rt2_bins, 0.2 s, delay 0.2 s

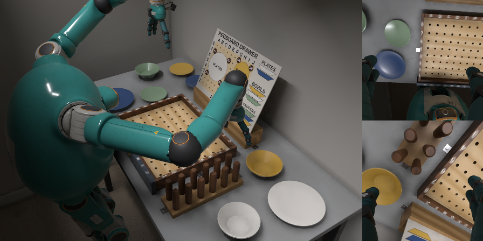R 467 -365 190, 0 4 -100, -63 77 4, 126, tips 0 -75 146, 12 74 147, -12 74 147. L 452 123 377, 0 0 -100, 0 -100 0, 126, tips 0 75 145, 12 -74 147, -12 -74 147. Base. Camera -107 -1063 974, 38 69 -62, 87 -49 -2

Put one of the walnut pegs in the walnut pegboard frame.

0 128 127 127 127 128 127 0 128 128 128 128 128 128 128 128 128 128 128 128 128 128 128 0 128 128 128 128 128 128 128 128 128 128 128 128
